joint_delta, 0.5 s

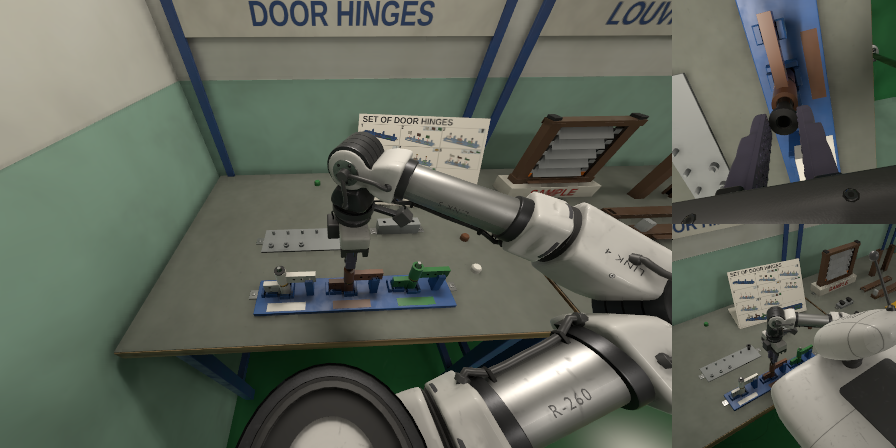R joints 80 105 -66 135 -63 96 -31, 543 -46 141, 2 0 -100, -100 0 -2, 22. Torso joints 574. Base. Camera 252 -4 519, 72 -3 -69, -4 -100 0

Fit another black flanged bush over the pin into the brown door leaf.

R501484466519466482505497 B500500500
